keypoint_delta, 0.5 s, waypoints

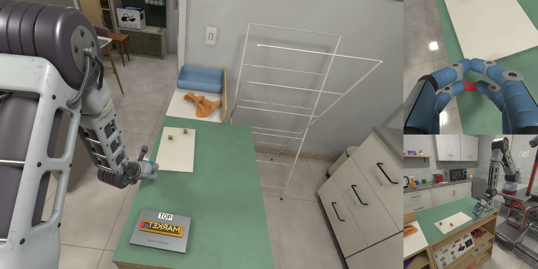R -152 673 498, 21 74 65, 95 1 -32, 0, tips 18 -5 145, 18 6 145, -18 14 146, -18 -16 146. Base. Camera 730, 7 68 73, 100 -10 0

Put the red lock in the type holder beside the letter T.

R484450439563499476554500462t500511494i500483491m500482492r500519492
